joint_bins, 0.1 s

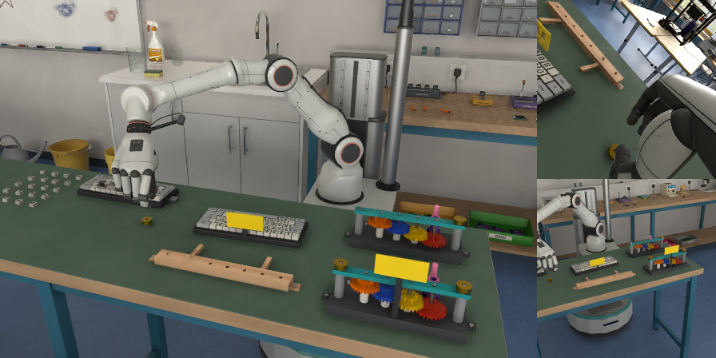R joints 52 35 68 16 84 -109, 577 -436 914, 3 2 -100, 93 37 3, 22, tips 24 36 154, 24 97 156, 9 62 105, -14 57 94, -30 56 85. Torso joints 361. Base. Camera 1560 249 1513, -86 -30 -41, -32 95 0

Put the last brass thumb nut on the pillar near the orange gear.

129 132 127 129 126 125 40 128 128 128 128 128 128 128 128 128 128 128 128 128 128 128 128 128 128 128
